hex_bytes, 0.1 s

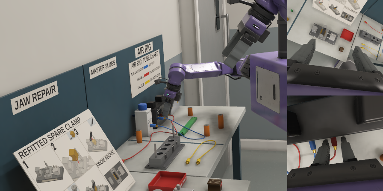R 62 597 2093, -30 95 11, 35 0 94, 30. L 212 198 1182, -59 79 15, 13 -9 99, 94. Base. Camera 653, -2 23 97, 100 8 0

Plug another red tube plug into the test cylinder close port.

7FE76A77A827803793AD2800800800800800800000800800800
